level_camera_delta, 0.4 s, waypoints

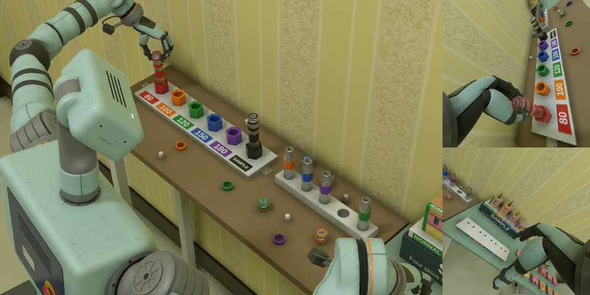R 207 907 634, 0 100 0, 82 0 57, 81, tips 13 -10 103, 18 89 104, 3 90 105. L -222 1114 1580, 1 100 -1, -99 1 11, 20, tips 13 -22 104, 20 -56 105, 5 -54 105. Base. Camera 1237, -3 67 74, 100 5 0

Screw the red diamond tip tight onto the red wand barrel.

R500500499 L500499498500521501485t501493498i499505499m500504499 B500500500
